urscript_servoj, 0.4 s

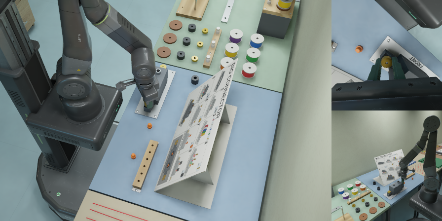R joints -26 17 128 5 34 159, 303 56 56, 0 5 -100, -68 73 4, 24. Torso joints 378. Base. Camera 604 -683 1188, -17 53 -83, 95 30 0
servoj([-0.4480, 0.2889, 2.2364, 0.0806, 0.5930, 2.7776])
rq_move(199)
set_torso([0.378])
set_base([0.000, 0.000, 0.0000])

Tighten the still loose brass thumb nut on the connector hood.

servoj([-0.4507, 0.2885, 2.2376, 0.0784, 0.5918, 2.7834])
rq_move(164)
